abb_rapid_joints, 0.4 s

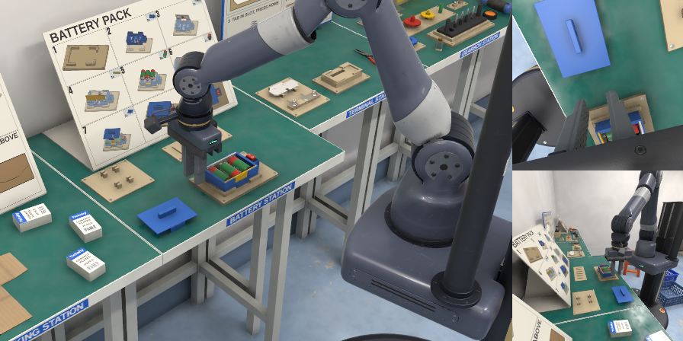R joints -24 38 85 0 57 -50, 484 187 78, -1 -1 -100, 96 -28 0, 24. Torso joints 455. Camera -287 1306 1081, 40 -70 -59, -85 -53 6
MoveAbsJ [-23.9,38.5,85.4,-0.5,56.8,-49.5], vmax, fine, tool0;
g_MoveTo 23.7;
Set_torso [455.0];

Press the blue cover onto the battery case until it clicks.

MoveAbsJ [-30.1,44.1,77.3,-0.1,58.7,-42.8], vmax, fine, tool0;
